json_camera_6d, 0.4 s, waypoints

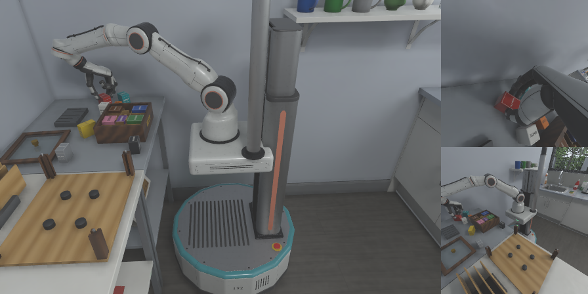R -598 -268 1497, 1 84 55, 70 -40 60, 38, tips 21 36 177, 34 95 178, 9 95 178, -14 57 94, -30 55 85. Base. Camera 1441, -1 -83 -55
{"arm": {"position": [-0.598, -0.268, 1.497], "rotation": [-0.718, -0.374, 0.587, 0.696, -0.401, 0.596], "gripper": 0.038, "thumb": [0.021, 0.036, 0.177], "index": [0.034, 0.095, 0.178], "middle": [0.009, 0.095, 0.178], "ring": [-0.014, 0.057, 0.094], "little": [-0.030, 0.055, 0.085]}, "base": [0.000, 0.000, 0.000]}

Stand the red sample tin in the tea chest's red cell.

{"arm": {"position": [-0.589, -0.286, 1.471], "rotation": [-0.736, -0.362, 0.573, 0.677, -0.411, 0.610], "gripper": 0.021, "thumb": [0.023, 0.058, 0.171], "index": [0.032, 0.084, 0.175], "middle": [0.008, 0.085, 0.175], "ring": [-0.014, 0.057, 0.086], "little": [-0.029, 0.057, 0.078]}, "base": [0.000, 0.000, 0.000]}
